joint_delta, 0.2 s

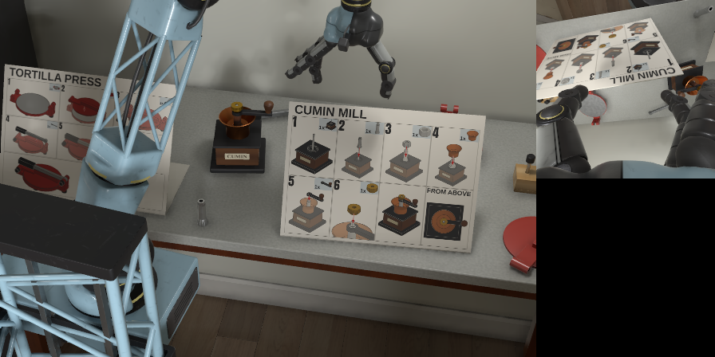R joints 41 18 18 96 -6 67 -109, 621 -290 332, 0 0 -100, 5 100 0, 127, tips 0 -77 176, 30 123 159, 0 73 178, -30 123 159. Torso joints 527. Camera -782 -582 1237, 73 25 -63, 32 -95 0

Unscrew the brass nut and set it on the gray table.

R460492506512500496572486t500506500i500502498m500489500r500502498
